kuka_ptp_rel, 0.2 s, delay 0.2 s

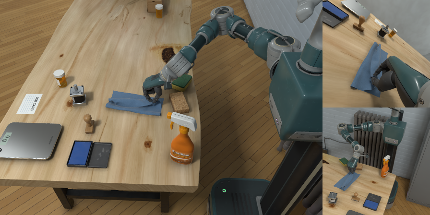R joints 78 64 -91 121 -137 72 -101, 515 -215 39, 0 0 -100, 98 -21 0, 0, tips 16 39 122, 17 54 124, 6 45 63, -11 43 56, -22 42 51. Torso joints 597. Camera 444 617 841, 3 -70 -71, -100 -4 0

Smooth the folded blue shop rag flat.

PTP_REL {A1 -0.10, A2 0.19, A3 -0.04, A4 0.09, A5 -0.10, A6 -0.12, A7 -0.01}
